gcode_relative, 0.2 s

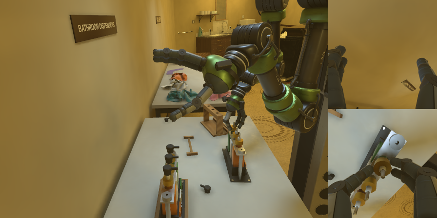R 265 -3 168, 0 0 -100, -80 -59 0, 30, tips 0 -24 144, 12 22 146, -12 23 146. L 512 495 521, 96 28 -8, -25 64 -73, 126, tips 0 75 145, 12 -74 147, -12 -74 147. Base. Camera 466 965 653, 11 -92 -37, -99 -10 -7

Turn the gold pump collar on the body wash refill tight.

T1 G91 G1 X0.1 Y-0.1 Z-0.6 A0.2 B-0.1 C0.4 S29.6
